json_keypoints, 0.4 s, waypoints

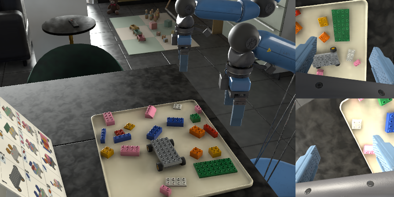R 542 -70 942, 0 0 -100, 0 100 0, 94. L 425 333 987, 0 0 -100, 0 100 0, 94. Base. Camera 639 1147 1542, 3 -85 -53, -100 -3 -1
{"right": {"points": [541.5, -69.9, 1061.8, 541.6, -126.9, 941.9, 541.6, -12.9, 941.8]}, "left": {"points": [424.3, 332.9, 1106.6, 424.5, 389.8, 986.5, 424.7, 275.8, 986.6]}, "base": [0.0, 0.0, 0.000]}

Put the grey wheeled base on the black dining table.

{"right": {"points": [542.4, -70.0, 1061.3, 542.4, -127.0, 941.3, 542.4, -13.0, 941.3]}, "left": {"points": [425.3, 332.8, 1106.2, 425.3, 389.7, 986.2, 425.5, 275.7, 986.2]}, "base": [63.8, -49.1, 0.081]}
